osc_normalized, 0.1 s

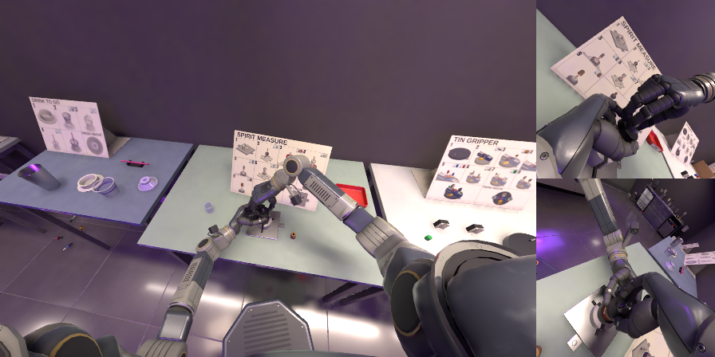R 465 -48 121, 0 0 -100, -4 100 0, 35, tips 15 22 124, 24 72 125, 7 72 126, -10 40 66, -21 40 59. L 465 -44 97, -1 -100 0, -100 1 -1, 27, tips 16 -17 124, 15 -75 125, 7 -43 67, -10 -40 60, -21 -40 54. Base. Head -9 50. Camera 110 -12 730, 64 -10 -76, -15 -99 0

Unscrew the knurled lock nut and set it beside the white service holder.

[0.002, 0.004, 0.001, 0.007, -0.005, -0.342, 0.26, 0.000, 0.000, 0.000, 0.000, 0.000, 0.000, 0.000, 0.000, 0.000, 0.000, 0.000, 0.000, 0.003, -0.006, 0.007, 0.000, 0.000, 0.000, 0.000, 0.000, 0.000, 0.75, 0.000, 0.000, 0.000, 0.000, 0.000, 0.000, 0.000, 0.000, -0.012, 0.000, -0.006, -0.011, -0.006, -0.002, -0.009, 0.000, 0.000, 0.000, 0.000, 0.000]
